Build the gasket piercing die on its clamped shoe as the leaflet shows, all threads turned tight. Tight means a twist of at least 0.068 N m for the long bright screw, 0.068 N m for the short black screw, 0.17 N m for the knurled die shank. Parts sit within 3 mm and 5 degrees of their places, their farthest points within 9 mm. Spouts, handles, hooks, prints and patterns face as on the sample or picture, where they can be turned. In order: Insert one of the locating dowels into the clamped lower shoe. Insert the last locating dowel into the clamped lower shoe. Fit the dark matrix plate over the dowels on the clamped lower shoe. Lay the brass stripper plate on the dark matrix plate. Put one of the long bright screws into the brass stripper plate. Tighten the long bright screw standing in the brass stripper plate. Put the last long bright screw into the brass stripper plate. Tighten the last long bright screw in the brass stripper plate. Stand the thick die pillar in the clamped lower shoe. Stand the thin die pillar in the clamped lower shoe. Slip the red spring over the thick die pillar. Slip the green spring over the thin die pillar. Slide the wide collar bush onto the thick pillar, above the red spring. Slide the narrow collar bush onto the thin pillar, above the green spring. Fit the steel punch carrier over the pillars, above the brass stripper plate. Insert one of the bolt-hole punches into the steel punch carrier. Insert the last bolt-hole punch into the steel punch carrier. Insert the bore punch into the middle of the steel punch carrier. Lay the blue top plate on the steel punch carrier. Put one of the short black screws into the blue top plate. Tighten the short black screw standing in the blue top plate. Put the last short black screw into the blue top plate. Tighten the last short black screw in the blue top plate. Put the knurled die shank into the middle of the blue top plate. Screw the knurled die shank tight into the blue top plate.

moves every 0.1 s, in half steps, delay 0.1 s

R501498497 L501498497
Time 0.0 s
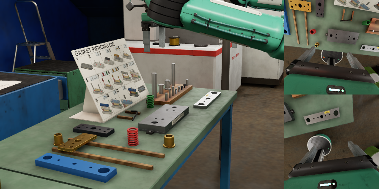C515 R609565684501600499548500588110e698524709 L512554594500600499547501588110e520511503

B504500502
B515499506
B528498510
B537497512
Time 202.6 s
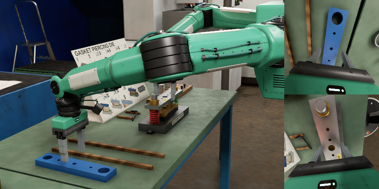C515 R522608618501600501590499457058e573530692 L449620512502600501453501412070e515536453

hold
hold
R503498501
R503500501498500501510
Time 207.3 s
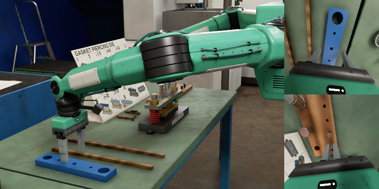C515 R531616687501600500590499457010e615536721 L449620512502600501453501412070e515536453

hold
R503480501
R502458496
R499434477
R495422453e478460488
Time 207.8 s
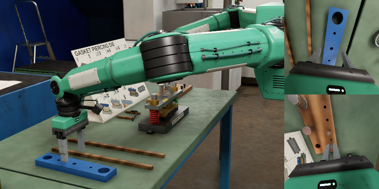C515 R531610686500600500590499457010e615534721 L449620512502600501453501412070e515536453

R491426429
R488436414
R488448407
R487454402
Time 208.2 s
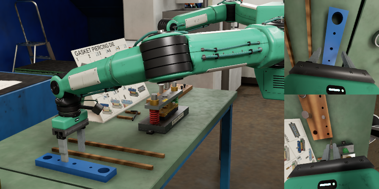C515 R528596672500600500590500457010e609526718 L449620512502600501453501412070e515536454

R488462400
R487468398e434476455
R486476396
R487484395
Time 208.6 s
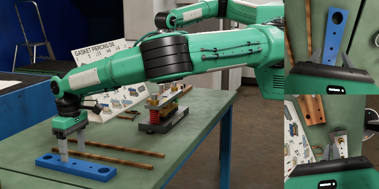C515 R524586647501600500590499457010e595521710 L449620512502600501453501412070e515536454

R484492395
R486500396
R488508404
R490514417e448502444
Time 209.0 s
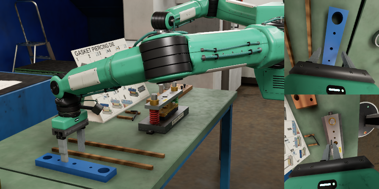C515 R520586623501600500590499457010e580519697 L448620512502600501453501412070e515536454

R494514441
R496508466
R500504486
hold
